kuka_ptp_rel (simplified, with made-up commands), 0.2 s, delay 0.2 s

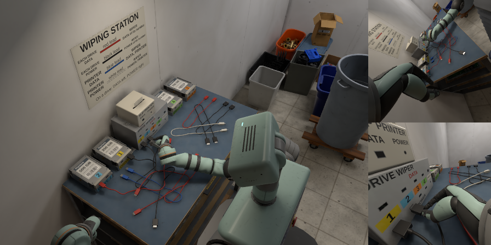R joints 31 9 -19 85 -12 -96 165, 610 -233 34, 84 -1 -55, -1 -100 0, 0, tips 12 32 103, 13 48 105, 6 37 56. L joints 31 60 10 117 130 -120 13, 417 309 233, 15 8 -99, -42 91 0, 7, tips 13 -25 105, 13 -54 105, 5 -37 62. Torso joints 289. Base. Camera -32 483 1132, 38 -58 -71, -84 -55 0

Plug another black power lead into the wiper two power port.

R: PTP_REL {A1 1.48, A2 -0.77, A3 0.59, A4 -2.78, A5 -0.79, A6 -0.03, A7 1.49}
R: SET_thumb({thumb_x -0.5, thumb_y -2.0, thumb_z -0.1})
R: SET_index({index_x -0.1, index_y 2.3, index_z 0.2})
R: SET_middle({middle_x 0.0, middle_y 0.1, middle_z 2.7})
L: PTP_REL {A1 0.27, A2 -0.20, A3 -0.33, A4 -0.40, A5 -0.22, A6 -0.07, A7 -0.15}
L: GRIP(7.4)
